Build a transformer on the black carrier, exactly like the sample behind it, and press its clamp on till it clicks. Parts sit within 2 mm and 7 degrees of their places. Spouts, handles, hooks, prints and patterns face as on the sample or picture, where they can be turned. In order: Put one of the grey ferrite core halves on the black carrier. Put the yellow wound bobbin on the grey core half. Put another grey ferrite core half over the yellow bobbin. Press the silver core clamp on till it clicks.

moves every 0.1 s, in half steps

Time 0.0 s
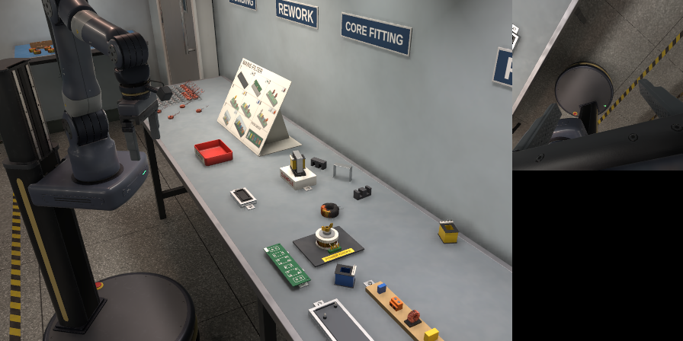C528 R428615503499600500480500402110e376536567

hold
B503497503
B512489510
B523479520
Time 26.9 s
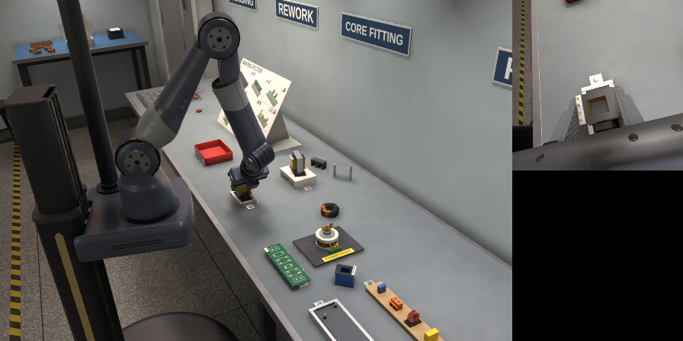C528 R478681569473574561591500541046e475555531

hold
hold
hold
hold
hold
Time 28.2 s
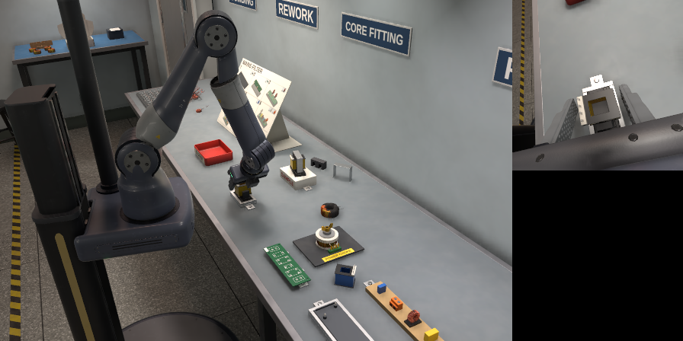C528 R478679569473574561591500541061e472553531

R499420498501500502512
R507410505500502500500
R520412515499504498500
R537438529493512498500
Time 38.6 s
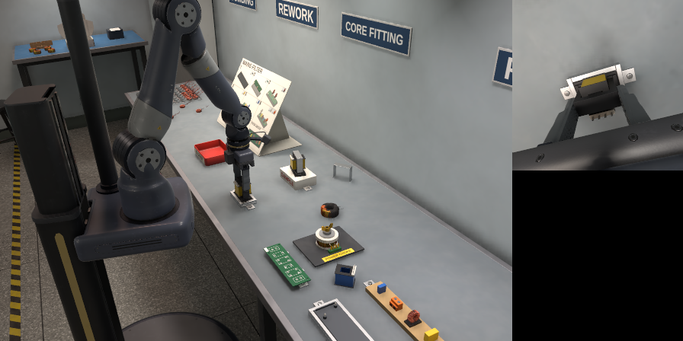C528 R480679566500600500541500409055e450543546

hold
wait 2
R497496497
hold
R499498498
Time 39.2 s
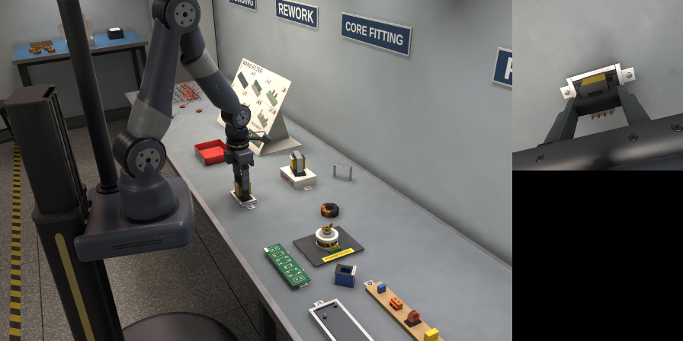C528 R479678566500600500541500409055e449543546

hold
R500502500
hold
hold
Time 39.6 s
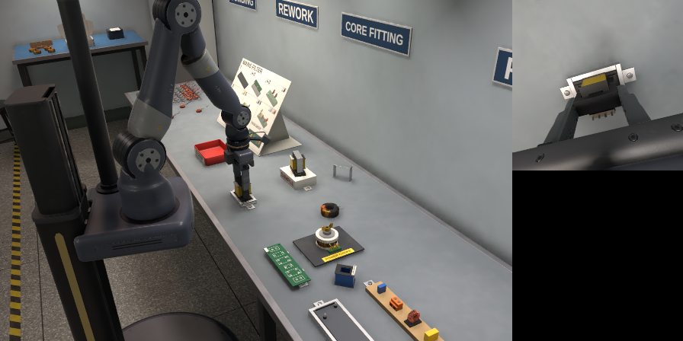C528 R480679566500600500541500409055e450543546

hold
R500500497500500500514
hold
hold
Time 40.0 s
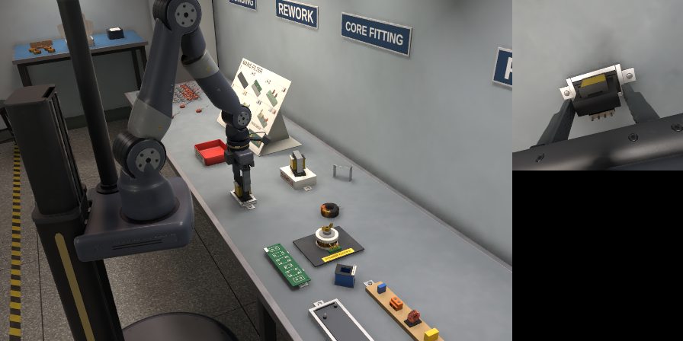C528 R480679566500600500541500409069e450543546

hold
R499492498
R499478498
R506456501502498499500
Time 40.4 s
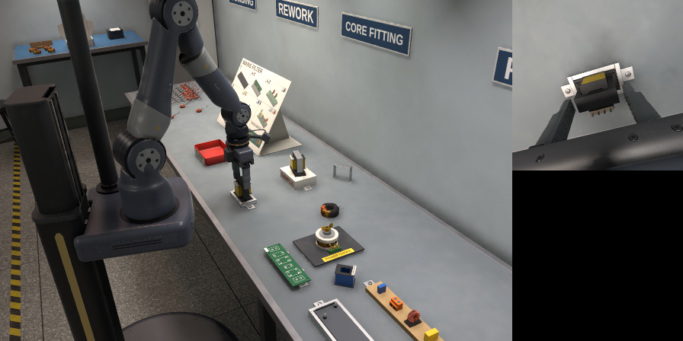C528 R480676566500600500542500409069e448542545

R521434506502494499500
R546432511500490500508
R576450520500484500500
R596472527500480500500
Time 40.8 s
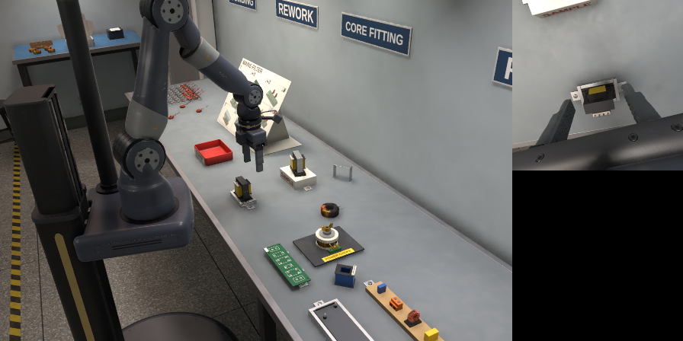C528 R492664570500600500550500413069e444540541

R600488529498480501500
R602496529500480500500
R605498529500480500500
R602498529500480500500
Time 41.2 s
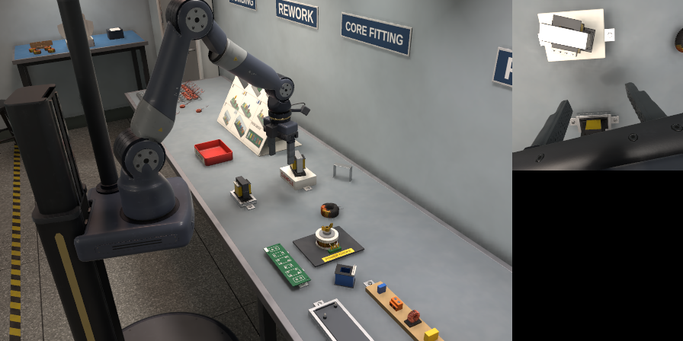C528 R514663576499600500563500422077e457546546

R602500529502478499500
R601500528500478497500
R602498529500480497500
R602498529502480499500
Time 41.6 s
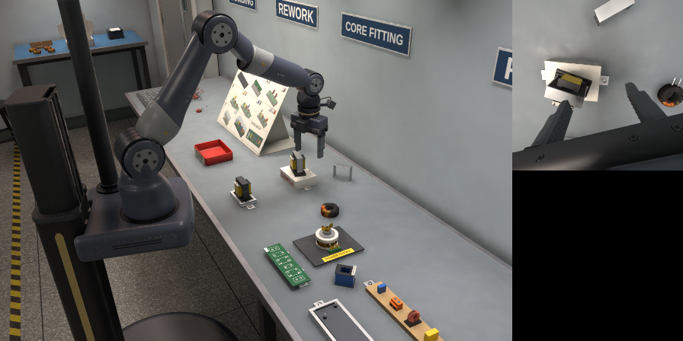C528 R537663583500600500574500433077e471557551

R601498528502480499500
R601502528499480498500
R602506529499480498500
R584522526502486499500
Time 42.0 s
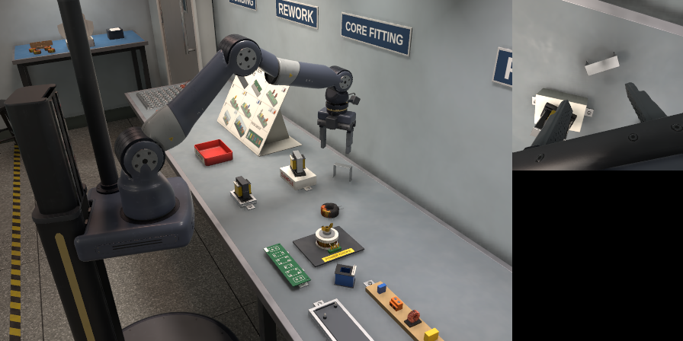C528 R559665590499600499583500445077e485574556

R551544515
R522550505500498497500
R508540501
R500522500
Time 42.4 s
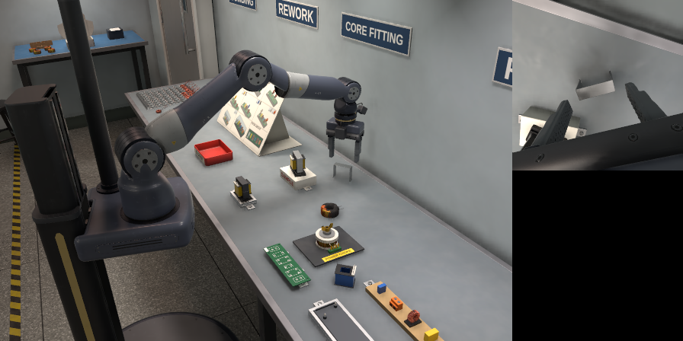C528 R564674591500600499584500446077e491585558

R499508498
hold
R499498498
hold
R499502498
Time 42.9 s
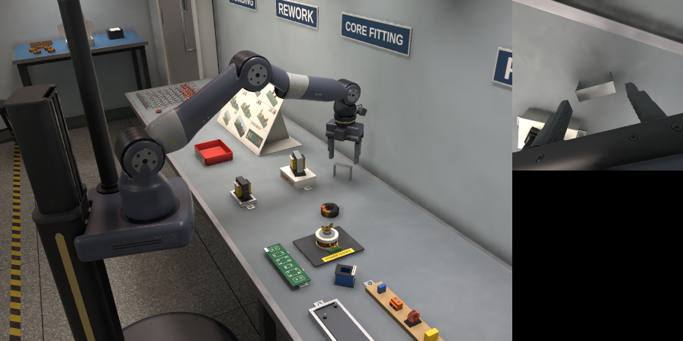C528 R563675591500600500584500446077e491585558

R500514500
R500530500
R498544501
R498544501
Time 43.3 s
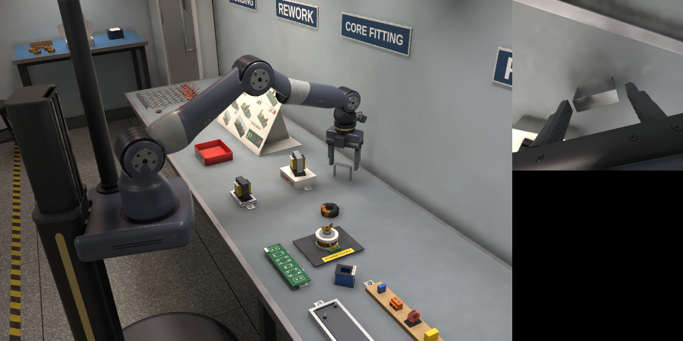C528 R564683592500600500584500446077e493589559

R499532498
R499516498
hold
hold
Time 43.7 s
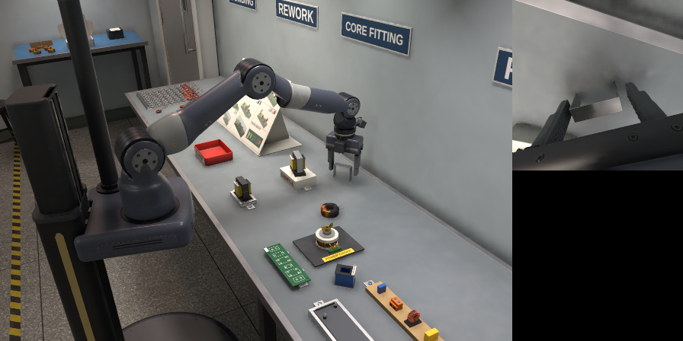C528 R564686592500600500584500446077e494591560

R497498497500502500460
R497498497500502500460
R499498498502500499460
R499498498502500499460
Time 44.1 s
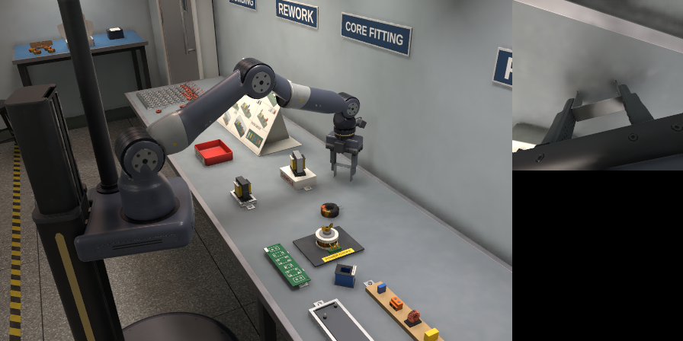C528 R564686592500600500584500445059e494591560

R499498498500500500490
R499498498500500500490
R499496498500500500490
R499484498
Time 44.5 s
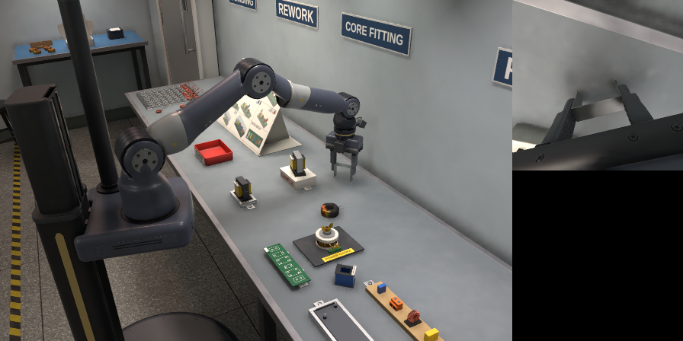C528 R564686592500600500584500445058e494591560

R499466498
R495438497500504500500
R488414495500510500500
R477398491500514500500
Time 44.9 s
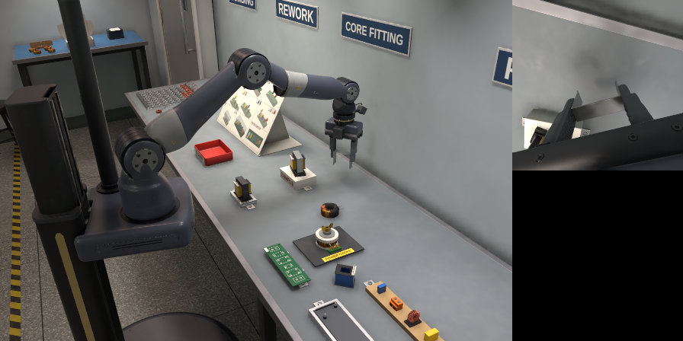C528 R562671591500600500581500441058e491584558

R463404487501516502500
R442416481501516502500
R423434476500516500500
R408456470500518500500
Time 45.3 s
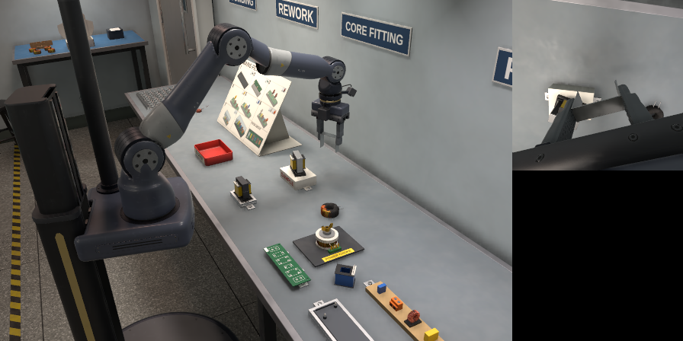C528 R549655587501600500573500432058e479566554

R401478468498518501500
R398492468500518503500
R394498466501518502500
R395500465500516500500
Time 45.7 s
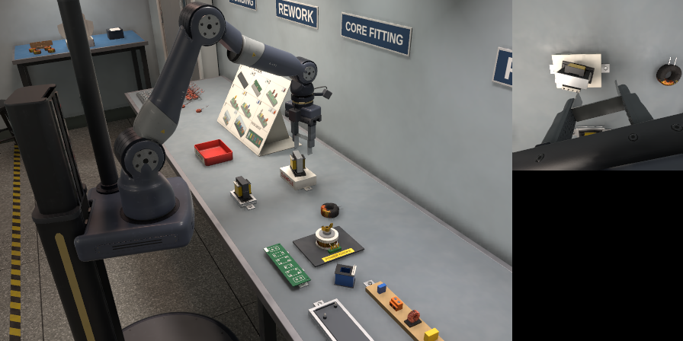C528 R527653580500600501563500422058e464551548

R395500468498516501500
R392498467498518501500
R394498466501518502500
R395500465501518502500
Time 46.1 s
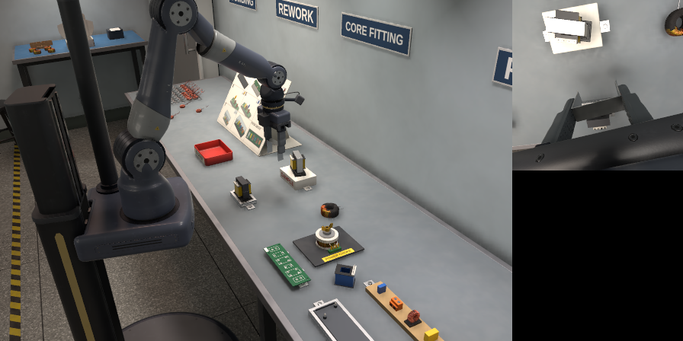C528 R504653573500600500552500415058e448542542

R397502466498518501500
R398504468498516501500
R402510470501514502500
R427532478501510502500
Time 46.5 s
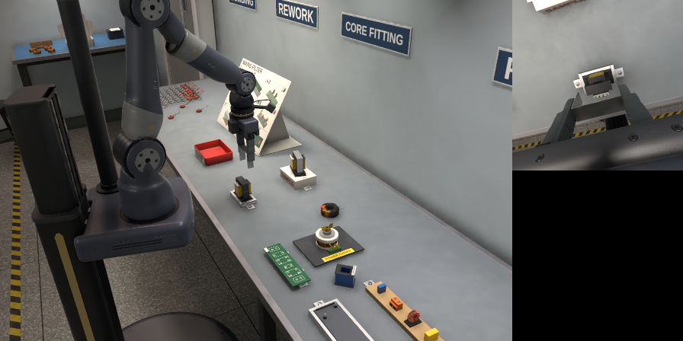C528 R483655567501600500542500409058e433536535

R461550488
R484550493
R495536497
R500518497
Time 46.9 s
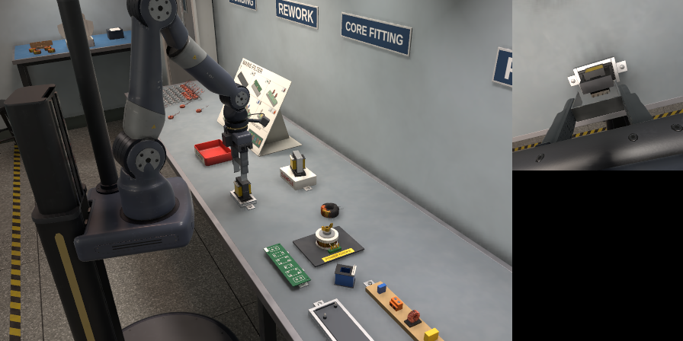C528 R479665566500600500541500409058e437537537

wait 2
R500498500
hold
R500502500
R501506502
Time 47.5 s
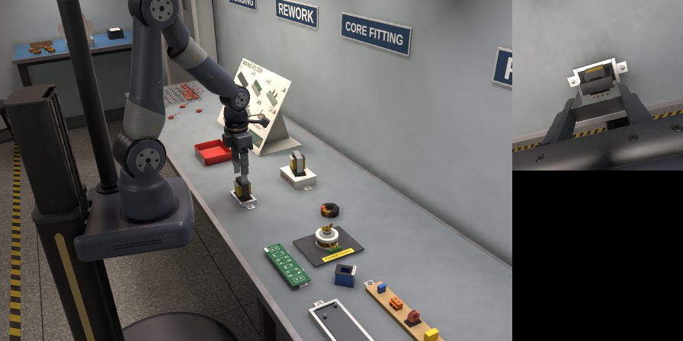C528 R480665566500600500542500409058e438538538

R501510502
R502514499
R500514497
R499514498
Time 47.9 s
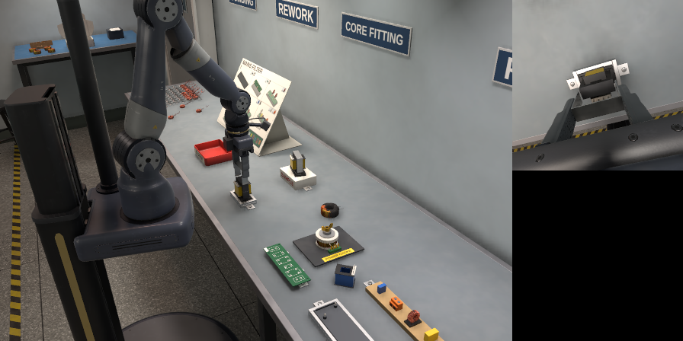C528 R480668566500600500542500409058e440539540

R499518498
R500522500
R500526500
R500530500
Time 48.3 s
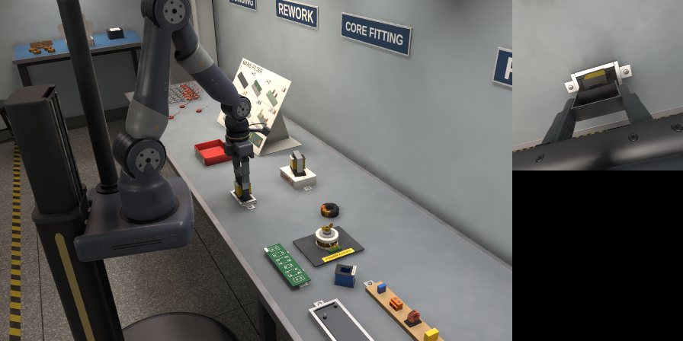C528 R480673566500600500542500409058e445541543

R500530497
R500528497
R499524498
R499518498
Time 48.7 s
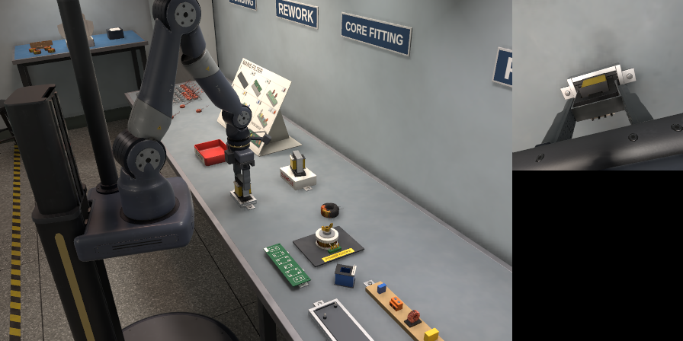C528 R480679566500600500542500409058e450543546

R499514498
R500512497
R499516498
R499520498500500500500
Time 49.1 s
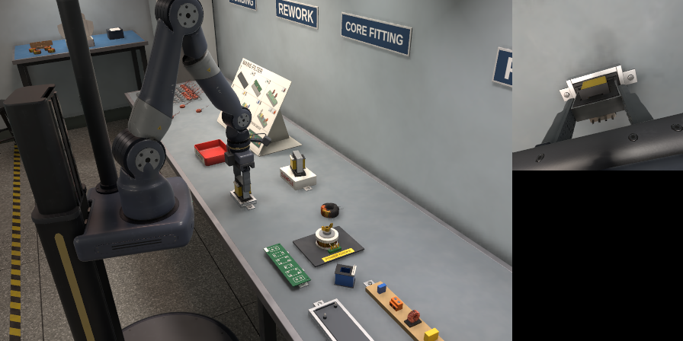C528 R480680566500600500542500409058e451544547

hold
hold
R499510498
R499502498
R499498498
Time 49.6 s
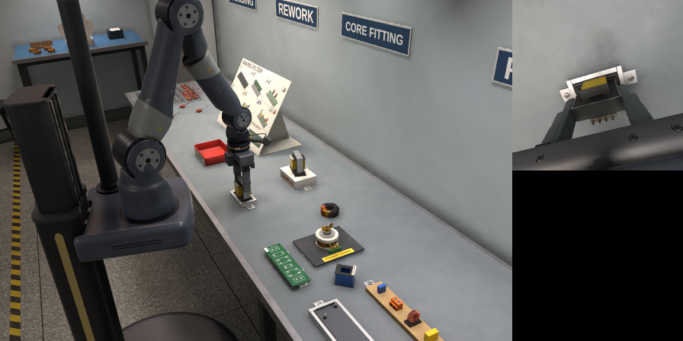C528 R480680566500600500542500409058e451544547

R499496498
hold
hold
hold
R500498497500500500514
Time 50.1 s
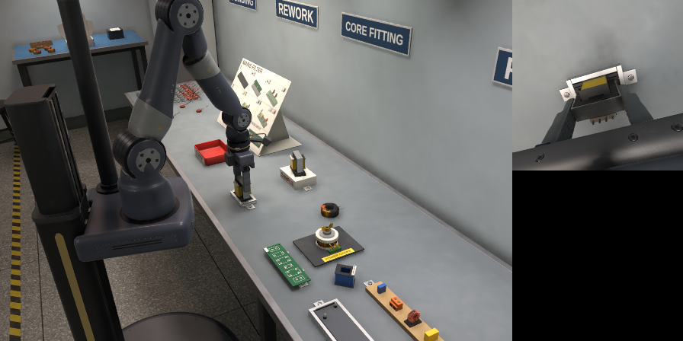C528 R480680566500600500542500409059e451544547

hold
hold
hold
R499498498
R499486498
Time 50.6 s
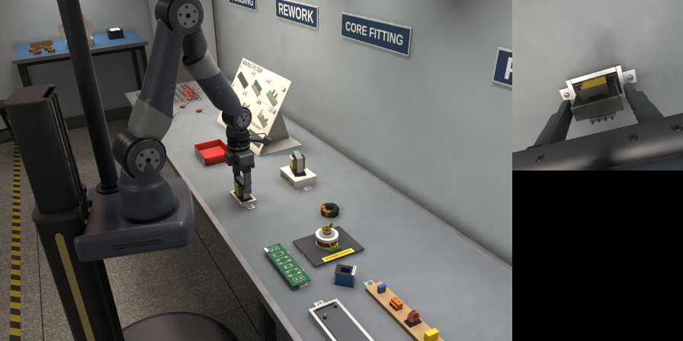C528 R480680566500600500542500409072e451544547

R499468498
R499440498
R499418498500500500504
R499406498
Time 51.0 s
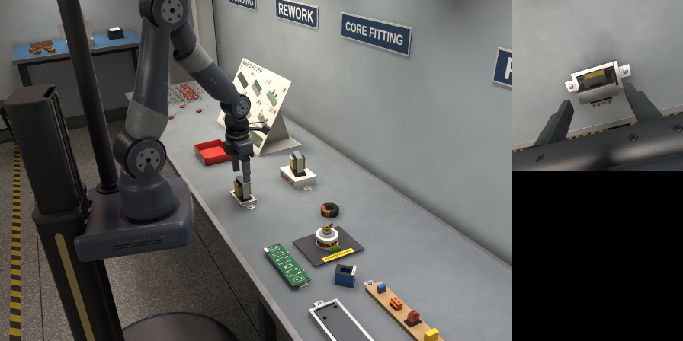C528 R480668566500600500542500409076e441539540

R499410498
R499432498
R500456500
R500482500
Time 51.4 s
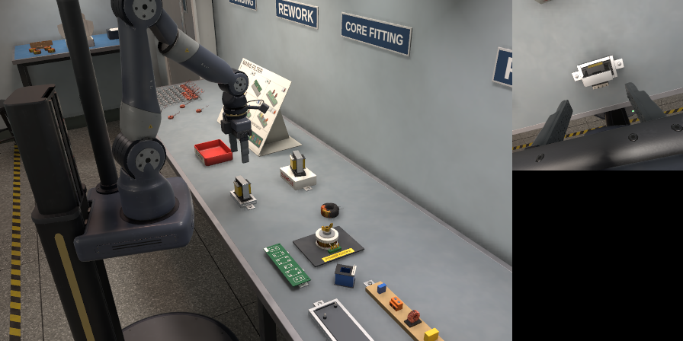C528 R480653566500600500542500409076e429535532

R502494499
hold
hold
hold
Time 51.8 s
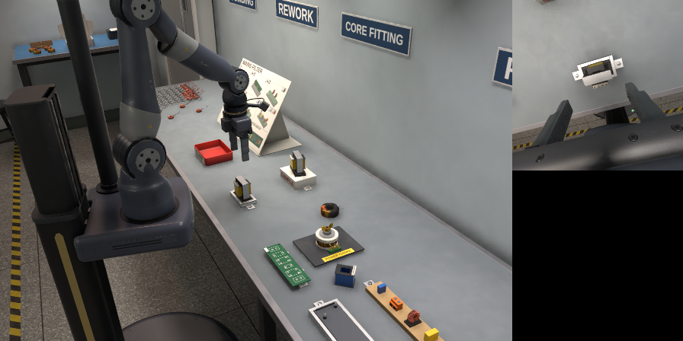C528 R480653566500600500542500409076e429535532

hold
hold
hold
hold
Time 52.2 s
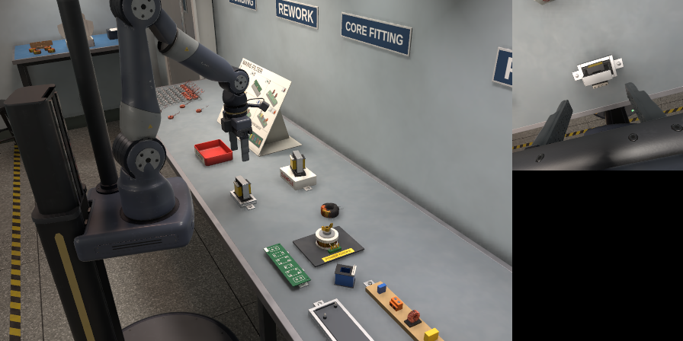C528 R480653566500600500542500409076e429535532

done
